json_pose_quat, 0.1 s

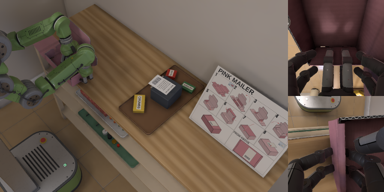R 430 -110 890, 2 37 -93, 3 93 37, 5, tips 18 -11 141, 18 10 141, -18 11 142, -18 -9 141. L 427 -87 951, -1 -27 -96, 100 -4 0, 76, tips 18 46 146, 18 -46 146, -18 -45 147, -18 46 147. Base. Camera -73 -1092 2110, 42 43 -80, 71 -70 0
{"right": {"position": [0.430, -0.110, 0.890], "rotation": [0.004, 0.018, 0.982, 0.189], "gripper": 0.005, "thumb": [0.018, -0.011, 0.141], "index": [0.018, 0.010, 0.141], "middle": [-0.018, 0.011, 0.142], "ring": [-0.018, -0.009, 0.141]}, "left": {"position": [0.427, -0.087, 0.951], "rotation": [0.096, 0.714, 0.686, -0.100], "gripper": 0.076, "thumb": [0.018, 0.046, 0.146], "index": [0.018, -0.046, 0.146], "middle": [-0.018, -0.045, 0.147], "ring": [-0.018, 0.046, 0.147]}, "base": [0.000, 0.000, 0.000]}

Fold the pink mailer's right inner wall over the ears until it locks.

{"right": {"position": [0.429, -0.110, 0.885], "rotation": [0.004, 0.019, 0.982, 0.190], "gripper": 0.000, "thumb": [0.018, -0.007, 0.140], "index": [0.018, -0.002, 0.135], "middle": [-0.018, -0.001, 0.136], "ring": [-0.018, 0.000, 0.138]}, "left": {"thumb": [0.018, 0.046, 0.147], "middle": [-0.018, -0.046, 0.147]}}
